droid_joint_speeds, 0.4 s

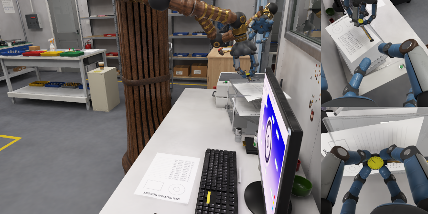R joints -1 81 -104 79 76 -62 -12, 663 254 311, 15 20 -97, -14 97 18, 32, tips 0 -25 178, 28 0 178, 0 27 179, -24 1 177. L joints 94 34 -54 109 95 -111 73, 501 466 464, 30 -77 -57, -53 -63 57, 30, tips 0 25 179, 146 0 158, 0 -25 179, -146 0 158. Torso joints 578. Camera 1576 -743 642, -83 42 -37, 47 88 -4

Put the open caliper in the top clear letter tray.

[-0.59, -0.10, 0.06, -1.00, 0.47, -0.41, -0.62, 0.91, 0.000, 0.000, 0.000, 0.000, 0.000, 0.000, 0.000, 0.000, 0.000, 0.000, 0.000, 0.002, 0.00, 0.00, 0.00, 0.01, 0.00, 0.00, 0.01, 0.85, 0.000, 0.000, 0.000, 0.000, 0.000, 0.000, 0.000, 0.000, 0.000, 0.000, 0.000, 0.000, 0.000]
